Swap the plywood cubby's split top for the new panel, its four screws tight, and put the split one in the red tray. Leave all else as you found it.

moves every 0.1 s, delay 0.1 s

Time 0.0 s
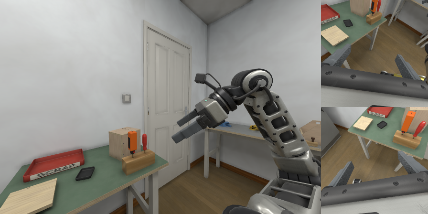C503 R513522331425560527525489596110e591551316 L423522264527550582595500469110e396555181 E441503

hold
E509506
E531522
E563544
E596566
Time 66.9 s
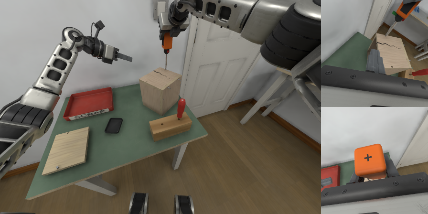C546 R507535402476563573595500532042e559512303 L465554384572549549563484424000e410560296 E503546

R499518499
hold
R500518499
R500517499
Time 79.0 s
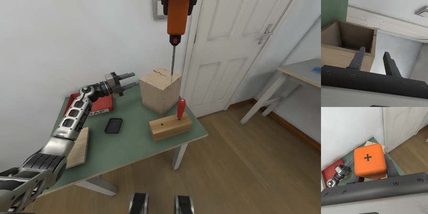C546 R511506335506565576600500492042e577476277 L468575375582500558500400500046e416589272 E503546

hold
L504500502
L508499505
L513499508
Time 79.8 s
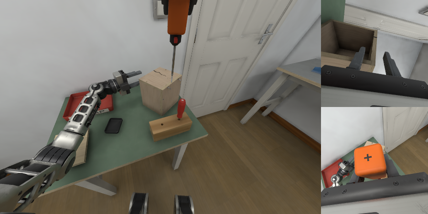C546 R511506335506565576600500492042e577476277 L477575380582500557500400500046e421588278 E503546

L519499512
L513500509
L508500505
L504500502
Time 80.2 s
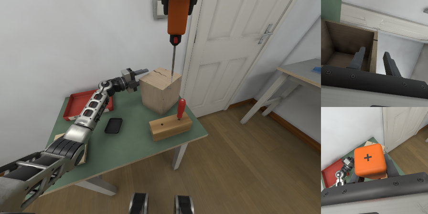C546 R511506335506565576600500492042e577476277 L484575385582500557500400500046e427586283 E503546

L501500501
hold
L500500500500500500460
L500500499500500500460
L500500499500500500460
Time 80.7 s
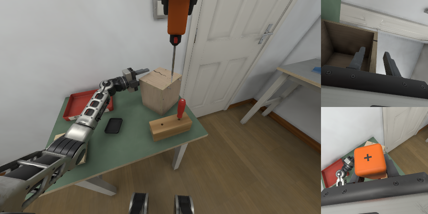C546 R511506335506565576600500492042e577476277 L485575385582500558500400500040e428586284 E503546

hold
L499500500
L498500501
L496500503
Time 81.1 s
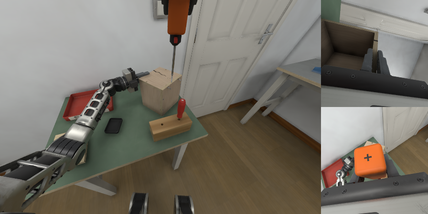C546 R511506335506565576600500492042e577476277 L485575385582500558500400500012e427586283 E503546

L493499505
L491499507
L490499508
L491499507
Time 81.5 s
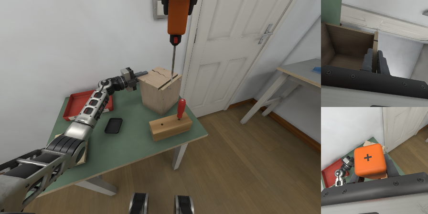C546 R511506335506565576600500492042e577476277 L482575387582500557500400500012e427584285 E503546

L493500506
L495500504
hold
hold
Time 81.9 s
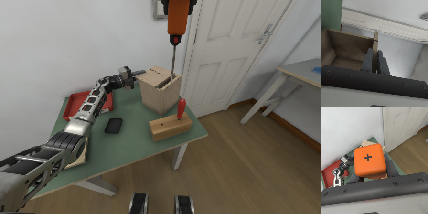C546 R511506335506565576600500492042e577476277 L479575390582500557500400500012e427582287 E503546

hold
L500500500500500500518
hold
hold
hold
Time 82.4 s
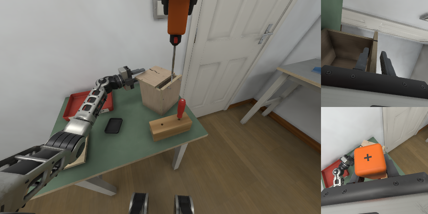C546 R511506335506565576600500492042e577476277 L479575390582500558500400500030e427582287 E503546

L501500499
L503500497
L507500494
L511500491
L511499491
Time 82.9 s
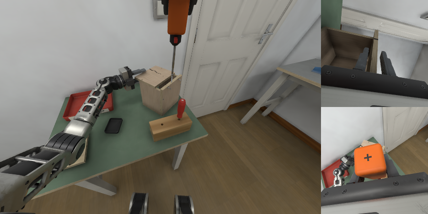C546 R511506335506565576600500492042e577476277 L480575389582500557500400500030e427583286 E503546

L508499493
L505500496
L502500498
hold
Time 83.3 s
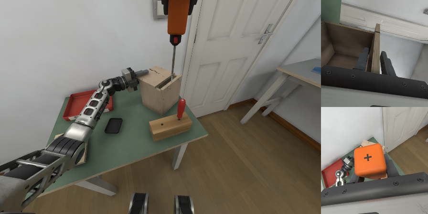C546 R511506335506565576600500492042e577476277 L484575386582500558500400500030e427585284 E503546

hold
L500500500500500500470
hold
hold
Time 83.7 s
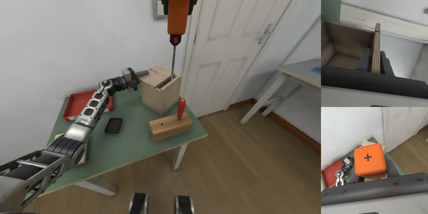C546 R511506335506565576600500492042e577476277 L484575386582500558500400500012e427585284 E503546

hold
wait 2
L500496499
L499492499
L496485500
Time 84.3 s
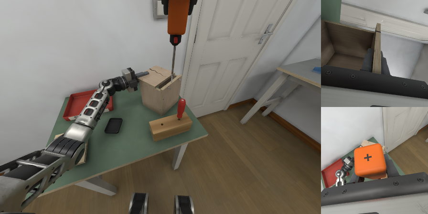C546 R511506335506565576600500492042e577476277 L484574385582500558501400500012e427585284 E503546

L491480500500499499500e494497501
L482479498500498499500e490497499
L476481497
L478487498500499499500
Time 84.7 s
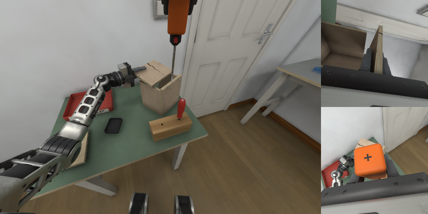C546 R511506335506565576600500492042e577476277 L480567385581500559500400500017e423584284 E503546

L484493499
L492498499
L497498499501499500500
hold
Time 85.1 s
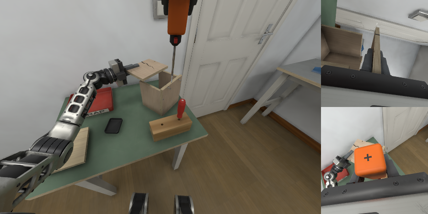C546 R511507335506565576600500492042e578476277 L473564385580500560500400500012e419583283 E503546

hold
L492497500498498500500
L481494500496496500500
L464493499493491502500
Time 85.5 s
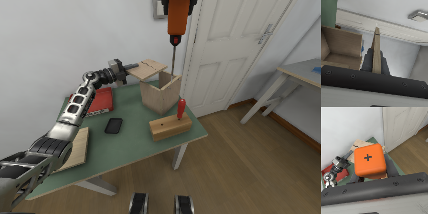C546 R511507335506565576600500492042e577476277 L471563384579501561501400501012e418583282 E503546

L449495497490485503500
L441499495488482503500e461489478
L438505493488482503500e466489476
L437510492489482502500
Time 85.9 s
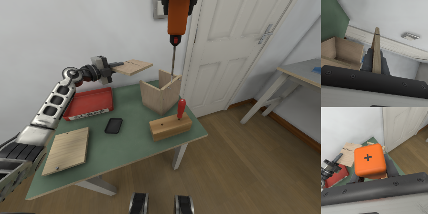C546 R511506335506565576600500492042e578476277 L450561383565514575503401516012e403578275 E503546

L437513492490482502500
R500500499 L438517491490482502500
L438520490490481502500
L439522489491479502500
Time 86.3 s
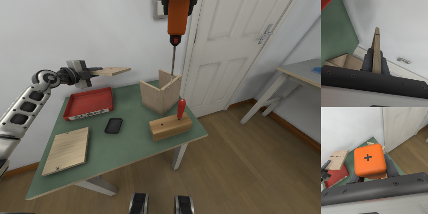C546 R511507335506565576600500492042e578476277 L422568380541530586501405532012e390573264 E503546

L440525489491478502500
L445529490491477502500
L453530491492478502500
L468525494494483502500
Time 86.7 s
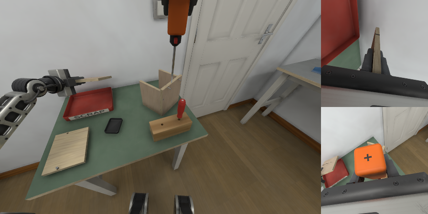C546 R511507335506565576600500492042e578476277 L396579375510543590491411544012e386572255 E503546

L482518496496489501500
L492509498498494500500
hold
hold
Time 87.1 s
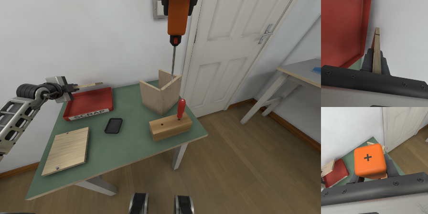C546 R511507335506565576600500492042e578476277 L386587373492549587484414548012e388575255 E503546

hold
L501504500
L501510500
L500518500
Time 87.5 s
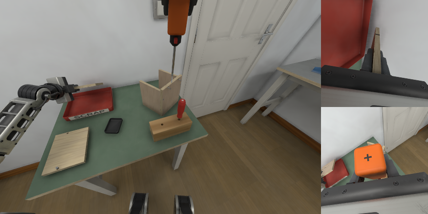C546 R511507335506565576600500492042e578476277 L386589373492549587484414548012e389576255 E503546

L500524500501500500500
L500527500
L501526500
L501520500
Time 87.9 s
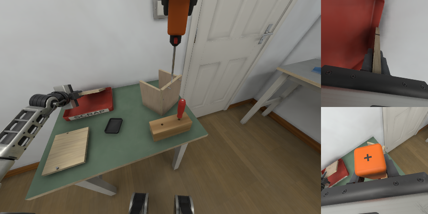C546 R511507335506565576600500492042e578476277 L386599373492549587484413547012e392579254 E503546

L501513500500500500510
L500506498499501500500
L501503496497501499503
L502503493495500498500
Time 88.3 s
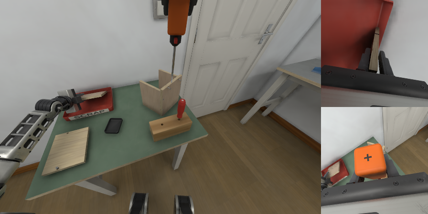C546 R511507335506565576600500492042e578476277 L386605373493550586484414548025e393581253 E503546

L504503490493500498508
L504504488491500497500
L504505488491500497507e492492498
L504506488491500497500
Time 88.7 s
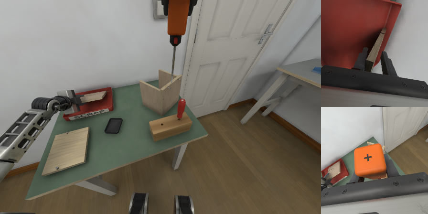C546 R511507335506565576600500492042e578476277 L388606368495559580481421558040e391580252 E503546

L503505489491500497506
L503504490491500497500
L503504491491500497505
L503504492491500497500
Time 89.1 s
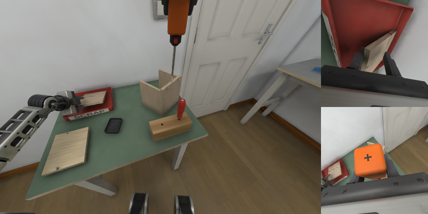C546 R511507335506565576600500492042e578476277 L390609364498570571478430568051e389577252 E503546

L502504493491500497506
L502503494491500497500
L502502495492500497500
L501502496494500498500
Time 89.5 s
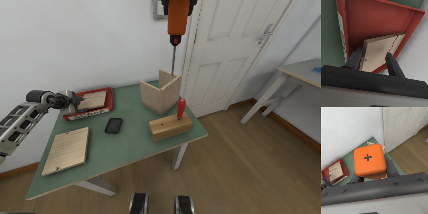C546 R511507335506565576600500492042e578476277 L391610361501579561475441577057e388575255 E503546

L500501497496500499500
L501500499
hold
hold
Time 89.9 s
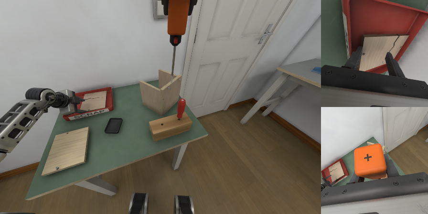C546 R511507335506565576600500492042e577476277 L391611360502582557474445580057e388574257 E503546

hold
L500499498
L501497497
L501493496
L502491494
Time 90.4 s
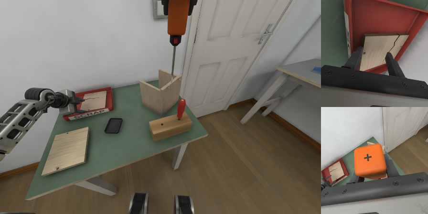C546 R511507335506565576600500492042e578476277 L391610359502582557474445579057e388574256 E503546

L502488494
L501486494
L498481493500503500500
L494476491500507500479
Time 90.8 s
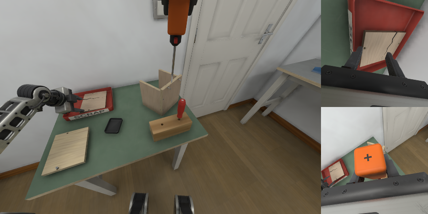C546 R511507335506565576600500492042e577476277 L392604356503582557474445580057e386572254 E503546

L487473485500511500500
L482473479500514500500
L483479481500512500500
L488487487500508499500
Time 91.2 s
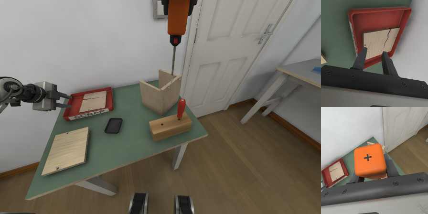C546 R511507335506565576600500492042e578476277 L386592349512582556489445583036e380564248 E503546

L494495494
L498499498500501500500
hold
hold
B499500501
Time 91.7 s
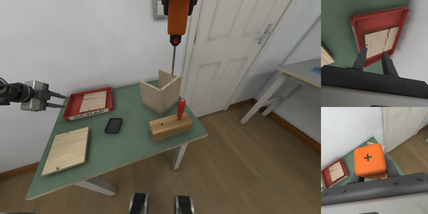C546 R511507335506565576600500492042e578476277 L383590347515582556493445583036e378561246 E503546

B492500506
B478500516
L499499499500500500500 B463499526
R498497496 L498498497 B451498533
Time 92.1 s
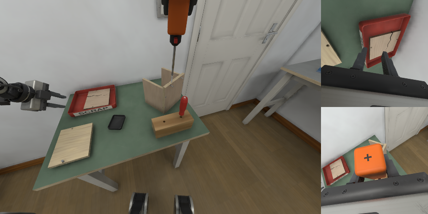C546 R511507335506565575600500492042e578476277 L383591346515582555493445583036e378561248 E503546

B445498537
B445498538
B451499535
B461499528
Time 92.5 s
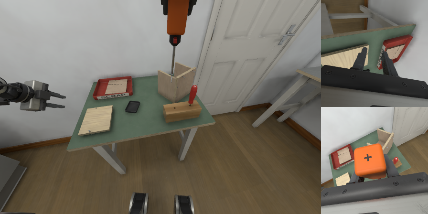C546 R511506335506565576600500492042e578476279 L383590347515582555493445583036e378561250 E503546

B474499519
R502500502 L502501502 B489500508
hold
hold
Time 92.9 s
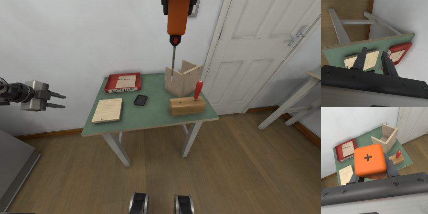C546 R511506335506565576600500492042e577476277 L383590347515582556493445583036e378561246 E503546

hold
hold
hold
hold
